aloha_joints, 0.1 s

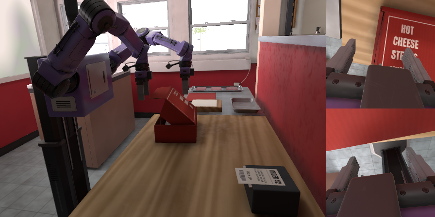R joints 138 4 67 110 -24 -76 105, 323 66 1016, -1 -1 -100, 1 -100 1, 94. L joints 133 39 46 99 -33 -88 68, 516 215 1006, 0 0 -100, 1 -100 0, 94. Torso joints 732. Base. Camera 603 -975 1264, -17 94 -29, 99 16 -6
[2.320, 0.683, 0.798, 1.722, -0.582, -1.535, 1.196, 1.00, 2.406, 0.069, 1.176, 1.912, -0.420, -1.318, 1.835, 1.00, 0.732, 0.000, 0.000, 0.000]

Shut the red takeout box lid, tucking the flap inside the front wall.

[2.321, 0.685, 0.797, 1.724, -0.583, -1.534, 1.195, 1.00, 2.404, 0.071, 1.177, 1.911, -0.425, -1.311, 1.833, 1.00, 0.732, 0.000, 0.000, 0.000]
